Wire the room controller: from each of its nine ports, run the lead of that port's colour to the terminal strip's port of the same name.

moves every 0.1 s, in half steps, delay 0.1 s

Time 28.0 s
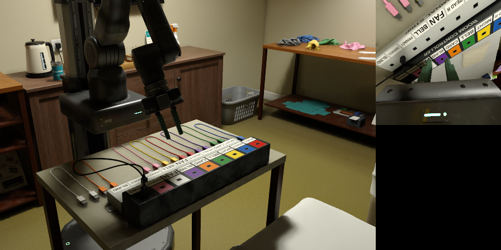C523 R492602486536587465591476532028e462464540

R532496614454476489500
R535496615458474487500
R531508606460474488500
R527526591461476490500
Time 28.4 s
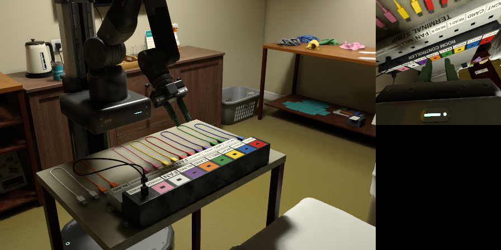C523 R499602510550569447582483555028e484472555

R518554564466480497500
R510586535476488504500
R505592511486494508500
R499574503495498509500
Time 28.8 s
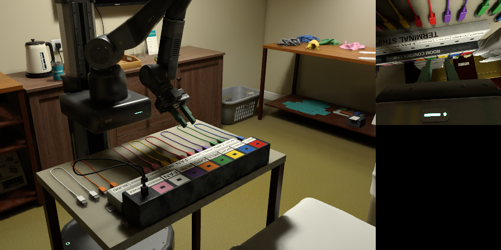C523 R502616522556556440575497566028e516504566

R497542499
R497518499501500502500
hold
hold
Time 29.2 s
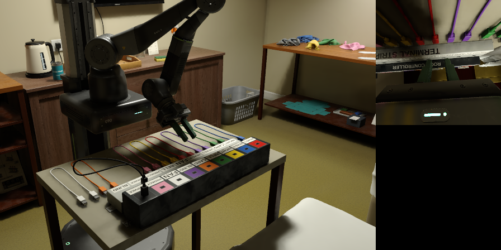C523 R502623522555558439574500567028e520511565

hold
R498498501
R498504501
R497528499
R497554497500498500500
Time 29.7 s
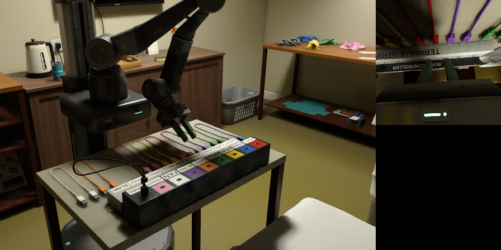C523 R502624522555558439574500567028e521514565

R498562496
R497552497
R497532499
R498512501
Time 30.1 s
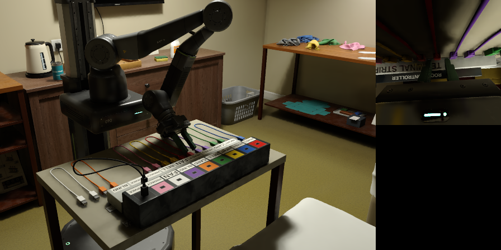C523 R502636522555558440574500568028e527529564

hold
hold
R497498499500500500472
hold
hold
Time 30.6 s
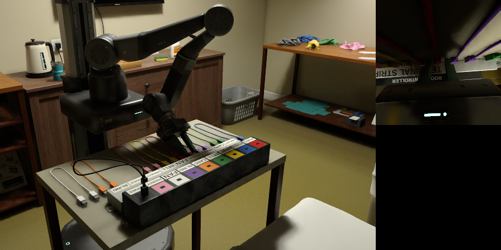C523 R502637522555558440574500568028e527529564

hold
R498500501
hold
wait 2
R498482501502500499500
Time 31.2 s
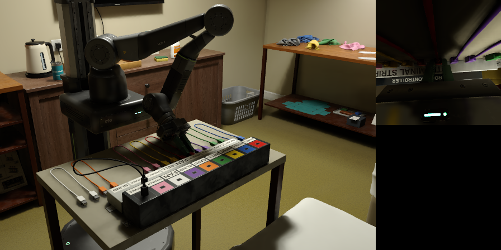C523 R502637522555558440574500567015e527529564

R499462503506502500500
R506440508518504501500
R518428518529504503500
R537434537539498505500
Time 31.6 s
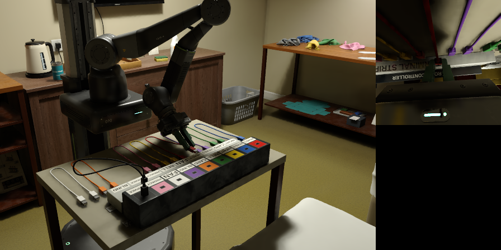C523 R504628523554563444575494566015e517506563

R555450555545490509500
R568472565546486516500
R573490567543484521500
R579500565543484525500
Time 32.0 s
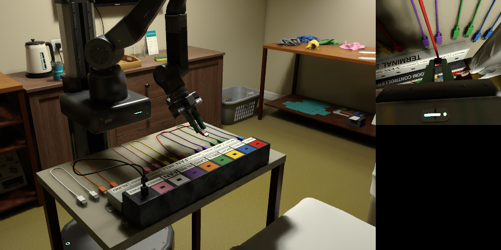C523 R516619535550581470572480567015e495478566

R582500557542486528500
R570500516541492531500
R551498472541500535500
R520498433540504538500
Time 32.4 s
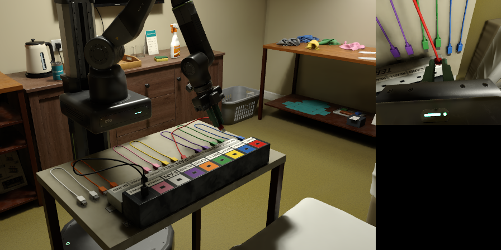C523 R531619542533595500572475565015e491476560

R489500411537504543500
R471502404534500544500
R465500404532494545500
R462500410530490546500
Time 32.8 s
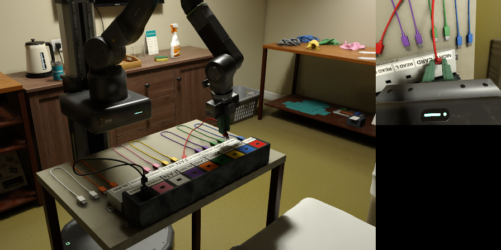C523 R530619523503597525579483558015e494485540

R463500416526488548500
R471500436522486543500
R480500458519486535500
R488500481512490523500
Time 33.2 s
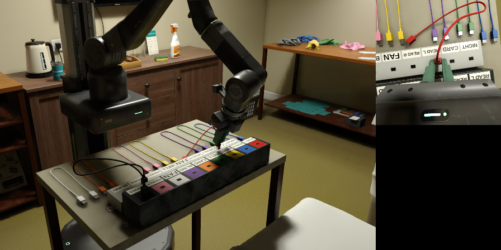C523 R524619507470586541577496563015e500500527

R494500496505496511500
hold
hold
hold
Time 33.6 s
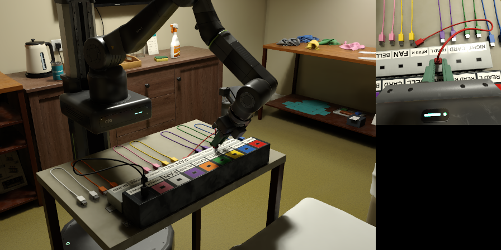C523 R523620505462582543575500566015e502503526

hold
hold
R496498502
R496498500
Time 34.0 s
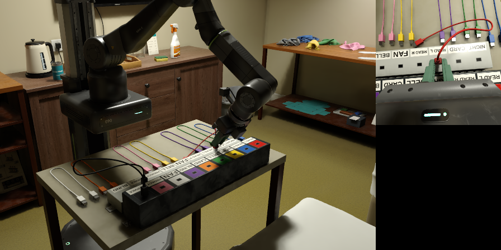C523 R523620505462582543575500566015e502503527

hold
hold
R498500501
hold
R498502501
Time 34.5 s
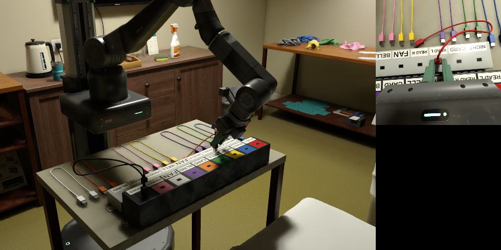C523 R523620505462582543575500566015e502503526

R497510503500498500500
R497518503
R499520503
R498520501
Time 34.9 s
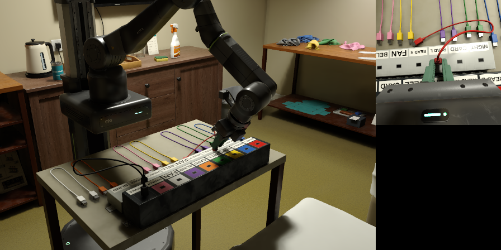C523 R523623505462582543575500566015e503505526

R496522502
R497526503
R495528504
R495526504
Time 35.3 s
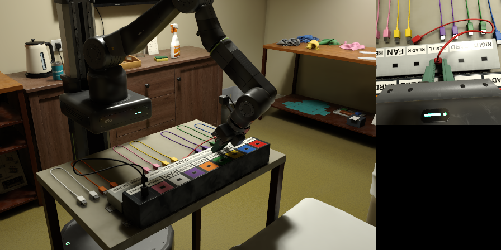C523 R523626505461581543575500566015e504508525

R495526504
R495520504
R497508503
R497500503
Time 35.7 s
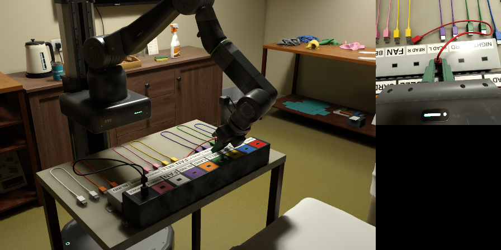C523 R523626505461581544575500566015e504509525

R497498503
hold
hold
R498498501499500498513
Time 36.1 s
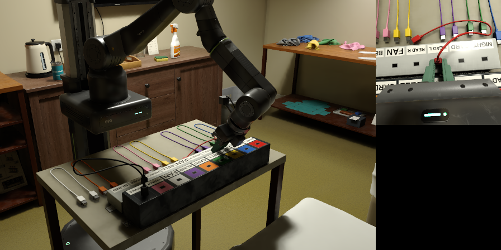C523 R523626505462582543575500566015e504508525

hold
R498498501500500500500
hold
hold
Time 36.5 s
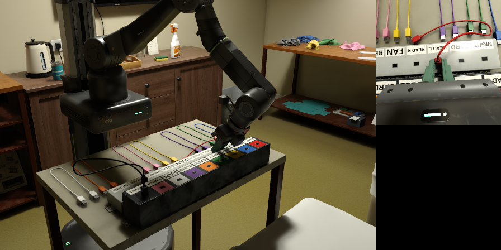C523 R523626506462582543575500566028e504507526

hold
R503490497499500498500
R510468487497502493500
R516440480492504486500
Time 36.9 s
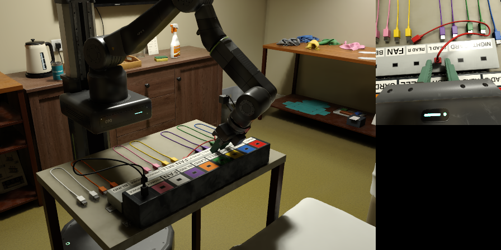C523 R524623504464583542575499566028e503505526

R514414481492506480500
R509398490492512471500
R502396495494522459500
R496410500496532454500
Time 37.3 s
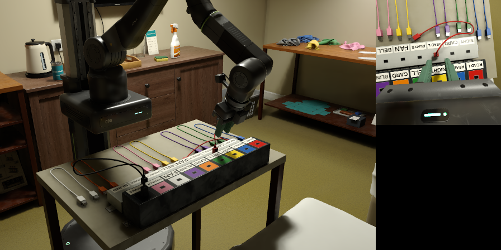C523 R526604502487591539580486559028e489486530

R489440505497538456500
R482470508498540460500
R475488508499544466500
R473496509498546470500
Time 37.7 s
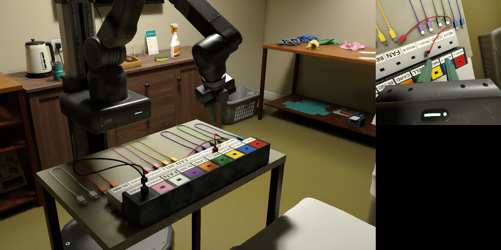C523 R522595503529589534586460530028e472472533

R472498512495546472500
R472498510492548475500
R472498510487550479500
R472498510479550485500
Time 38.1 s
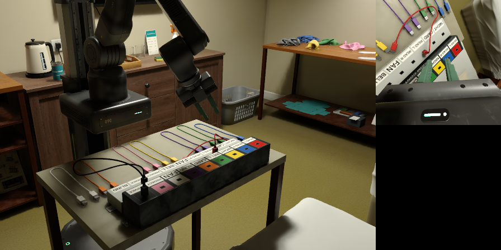C523 R517595505551584516585447506028e462465537

R472498510470548491500
R470498510462544498500
R469500509455534506500
R469500509447524513500
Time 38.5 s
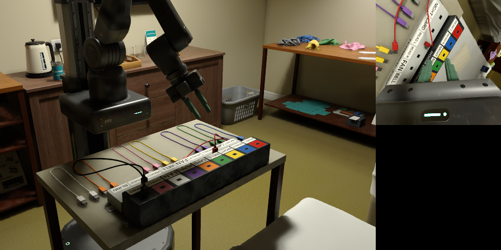C523 R511595507553582477583445494028e458460548

R468500507445518519500
R471498508446516520500
R470498506451522523500
R468500507459528526500
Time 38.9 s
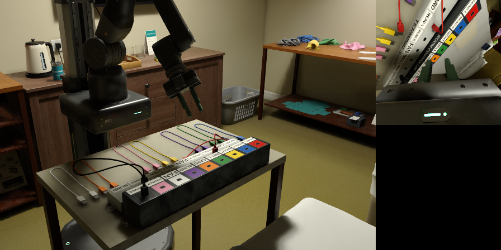C523 R504595509532571437591459500028e466461557

R466504508470536528500
R468524507480540530500
R472556505489544537500
R480588504497540540500
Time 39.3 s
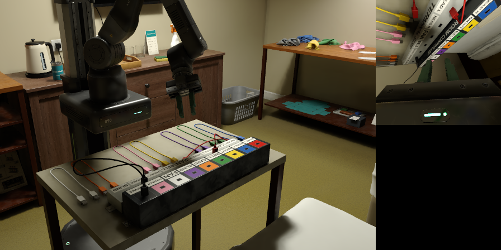C523 R498601510499565424596478480028e482470557

R489606505502530536500
R493600503503520527500
R494576500502508516500
R496546500503502507500
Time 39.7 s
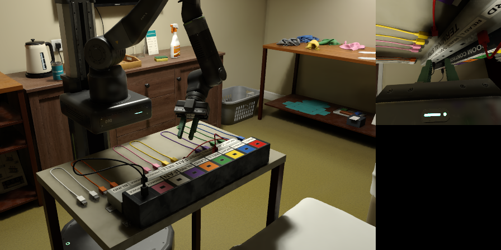C523 R497621510474563427594499465028e503490551

hold
R498502501
hold
hold
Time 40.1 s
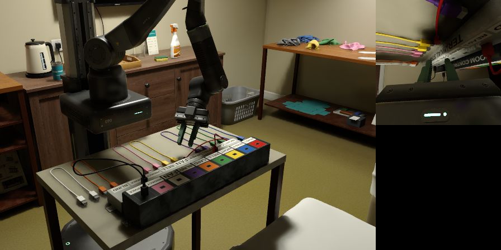C523 R497623511473563427594500465028e505492550

R499528498507504497500
R501556497513508495500
R501564497511506495500
R498552501
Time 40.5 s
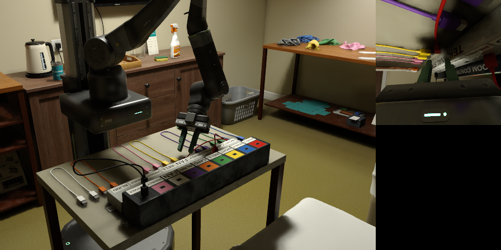C523 R497634510472568433592500461028e508498546

R496530502
R498510501500500500500
hold
R498500501
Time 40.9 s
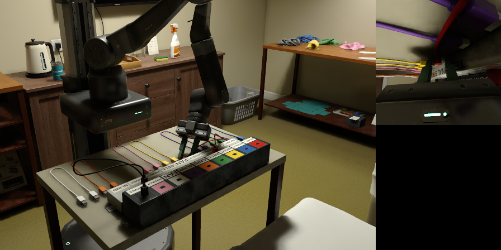C523 R497637510472568433592500461028e510502545

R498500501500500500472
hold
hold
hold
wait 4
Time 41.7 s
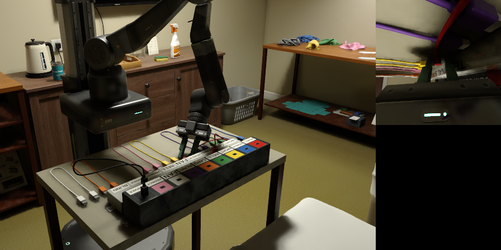C523 R497637510472568433592500461015e511502545

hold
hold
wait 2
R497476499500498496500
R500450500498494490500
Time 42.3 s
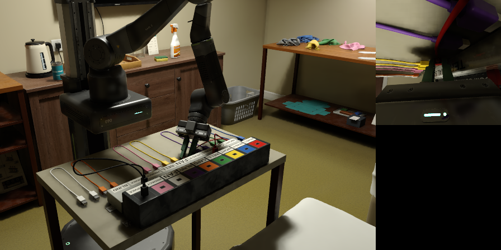C523 R498635510473569433592500462015e509501546

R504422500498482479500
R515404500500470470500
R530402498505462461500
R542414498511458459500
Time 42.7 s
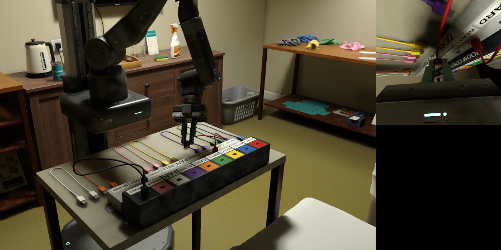C523 R501617510501572431596480480016e494480552

R551448498521462463500
R554478499532466467500
R556496498542474472500
R554498499552482474500
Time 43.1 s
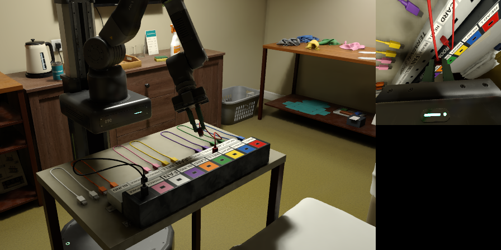C523 R513610510535581453591458496015e480470549

R554498499557484476500
R554498499559484480500
R555498501557478485500
R555498501552468489500
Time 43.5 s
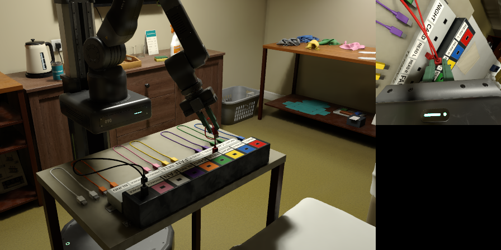C523 R526610510551586499585449488015e475471539

R552498500545460494500
R552498500541454500500
R551498503534448508500
R551500503527444513500
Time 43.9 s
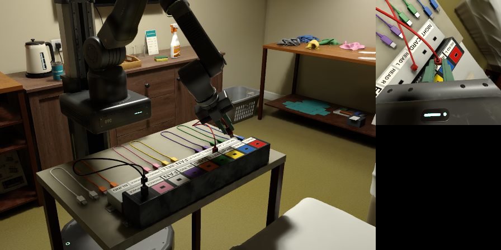C523 R536610509545582536588452501015e481481527

R549498503520444518500
R549498503514446524500
R548498502508446529500
R550500501502448532500
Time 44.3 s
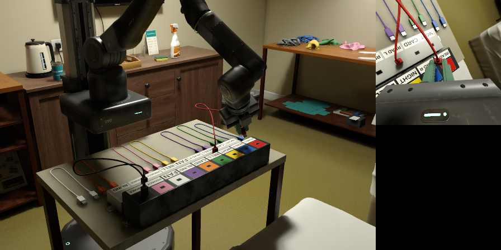C523 R547610509511582557588466533015e495496525

R548502500498452536500
R543502499495454539500
R532504500492464538500
R520506500492474532500
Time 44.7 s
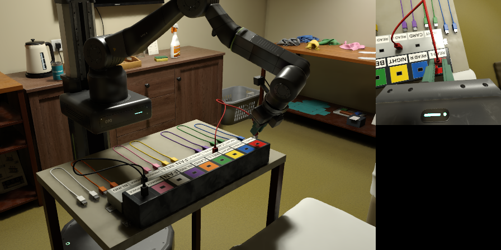C523 R556611509470581551579491561015e511516530

R507504501493486520500
R500504500497494508500
hold
hold
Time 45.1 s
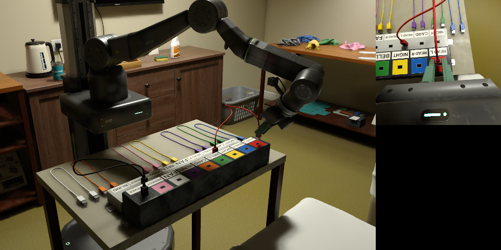C523 R557612508459579546575500566015e515523531

hold
R497506503502500499500
R497514503
R497518503
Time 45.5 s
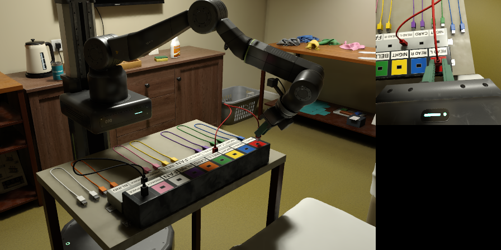C523 R557614509459578547575500566015e515524531

R496518502
R496522502
R498528501
R498528501
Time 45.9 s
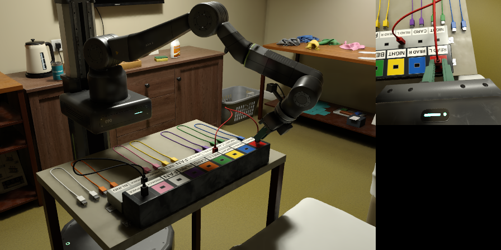C523 R557617509459578547575500566015e516526531

R498532501
R498526501
R499524503
R499512503
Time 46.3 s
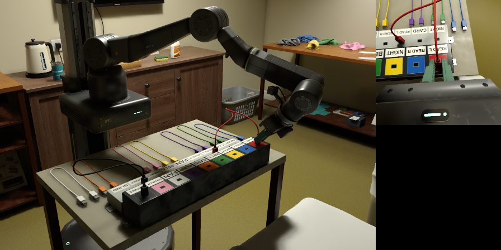C523 R557618509458577548575500566015e517529530

R499500503
R497498503
hold
hold
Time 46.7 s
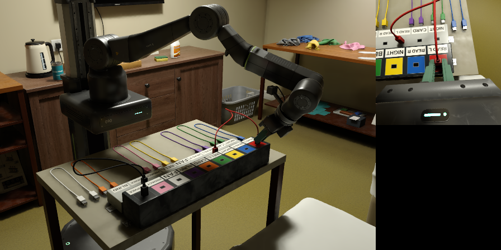C523 R557618509459578547575500566015e516527531

hold
R498498501499500498513
hold
hold
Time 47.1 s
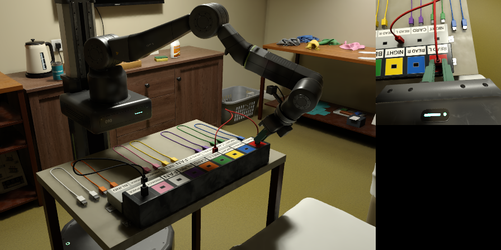C523 R557618509459579546575500566023e516526531

hold
R499496498
R505482491498500496500
R511464485497502493500
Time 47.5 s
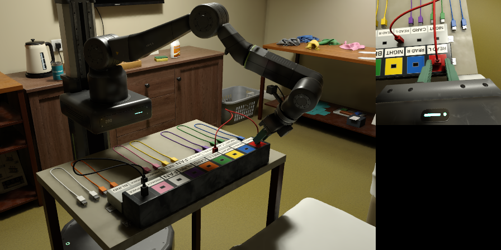C523 R558617508460579546575499566028e516526531

R512442482492502486500
R511432485486502478500
R504436490477502466500
R491454493469500457500
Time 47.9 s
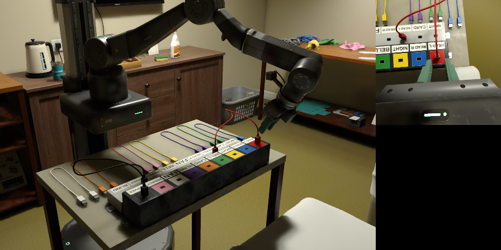C523 R561605505474589538575494565028e510510533

R463474494466498454500
R432490492464498454500
R404498488461498458500
R387498489460498462500
